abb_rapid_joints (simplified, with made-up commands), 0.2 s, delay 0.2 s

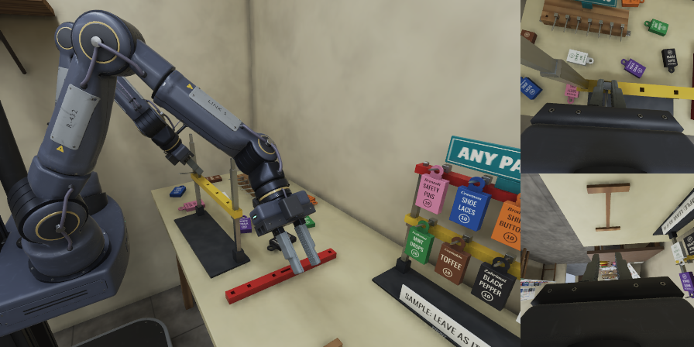R joints -15 31 -45 99 -58 43 105, 453 -521 228, 5 -70 -71, 100 6 1, 29. L joints -42 25 -9 125 -76 33 98, 438 64 212, 58 3 -82, 6 -100 0, 13. Torso joints 511. Base. Camera 201 -821 559, 45 81 -38, 87 -49 -2
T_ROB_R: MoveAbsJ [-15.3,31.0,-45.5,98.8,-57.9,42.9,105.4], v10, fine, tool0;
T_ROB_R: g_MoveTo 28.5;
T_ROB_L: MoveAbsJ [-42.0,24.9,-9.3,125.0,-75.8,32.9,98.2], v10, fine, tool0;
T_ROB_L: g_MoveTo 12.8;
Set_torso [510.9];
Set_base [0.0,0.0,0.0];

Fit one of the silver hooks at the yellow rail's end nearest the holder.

T_ROB_L: MoveAbsJ [-42.3,26.4,-10.2,125.7,-78.9,31.7,101.7], v30, fine, tool0;
T_ROB_L: g_MoveTo 0.2;
